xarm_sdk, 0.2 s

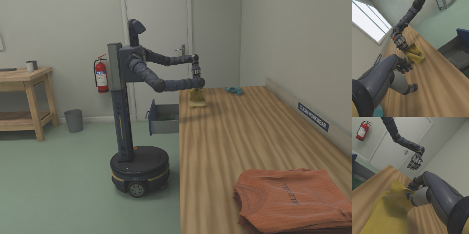R 531 -115 910, -2 55 -83, -2 83 55, 2, tips 16 44 121, 21 61 125, 4 60 125, -13 56 122, -28 57 109. L 517 155 938, 0 -27 -96, -3 96 -27, 45, tips 15 -17 124, 21 -77 125, 4 -77 125, -12 -78 121, -27 -80 109. Base. Camera 479 -2319 1490, -5 94 -34, 100 4 -4
right.set_servo_cartesian([530.6, -114.7, 910.4, 146.3, -0.2, -178.5])
right.set_gripper_position(18)
right.move_thumb(16.0, 43.6, 120.8)
right.move_index(20.6, 61.2, 125.4)
right.move_middle(3.8, 60.1, 124.8)
right.move_ring(-12.6, 55.7, 121.6)
right.move_little(-27.8, 57.3, 109.4)
left.set_servo_cartesian([517.3, 155.1, 937.8, -164.2, -0.2, -178.3])
left.set_gripper_position(401)
left.move_thumb(14.7, -16.8, 124.3)
left.move_index(20.9, -76.9, 125.5)
left.move_middle(3.6, -77.3, 125.2)
left.move_ring(-12.4, -77.8, 121.4)
left.move_little(-27.1, -79.9, 109.3)
base.move(0.0, 0.0, 0.0)

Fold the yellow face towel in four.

right.set_servo_cartesian([531.5, -134.6, 898.4, 142.2, -0.5, -178.5])
right.set_gripper_position(0)
right.move_thumb(16.7, 49.1, 118.8)
right.move_index(20.2, 52.0, 122.3)
right.move_middle(4.1, 56.2, 123.0)
right.move_ring(-12.6, 56.0, 121.1)
right.move_little(-27.7, 57.9, 109.4)
left.set_servo_cartesian([517.8, 144.5, 937.6, -164.2, -0.2, -178.2])
left.set_gripper_position(399)
left.move_thumb(14.8, -16.5, 124.3)
left.move_index(20.9, -77.0, 125.4)
left.move_middle(3.7, -77.4, 125.1)
left.move_ring(-12.4, -78.0, 121.5)
left.move_little(-27.1, -80.0, 109.3)
